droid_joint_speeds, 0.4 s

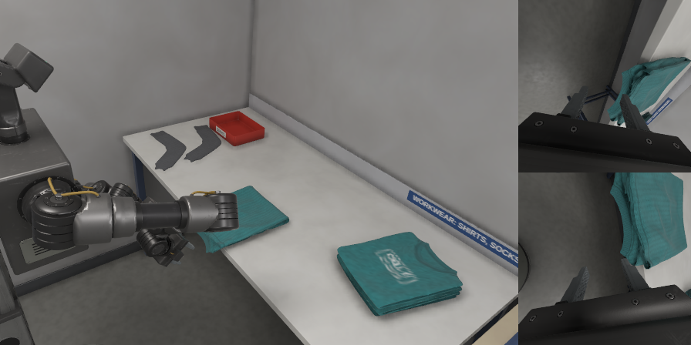R joints 80 14 -129 122 -41 -69 85, 444 -84 19, 61 23 -76, 78 0 63, 59. L joints 13 25 -53 123 -4 -75 -31, 445 85 22, 61 -25 -75, 77 -1 63, 59. Torso joints 786. Base. Camera -29 -1069 1046, 52 66 -53, 80 -59 6

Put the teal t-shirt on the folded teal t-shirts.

[0.12, -0.06, -0.65, 0.00, 1.75, -0.18, -1.20, 0.47, 0.41, 0.23, -0.81, -0.03, 0.93, 0.21, -0.21, 0.47, -0.002, 0.000, 0.000, 0.000]
